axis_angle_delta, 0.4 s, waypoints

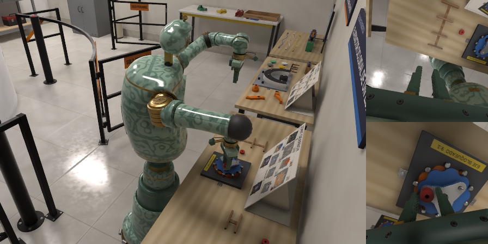R 353 -142 74, 0 1 -100, -25 97 1, 36. L 400 251 350, 0 0 -100, -31 -95 0, 22. Base. Camera 166 -1167 968, -3 84 -54, 100 6 4

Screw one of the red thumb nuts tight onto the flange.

right position: 0.0 0.0 0.0; rotation: 0.20 0.23 -0.95 1.0; gripper: 0.0
left position: 0.0 0.0 0.0
base: 0.0 0.0 0.0
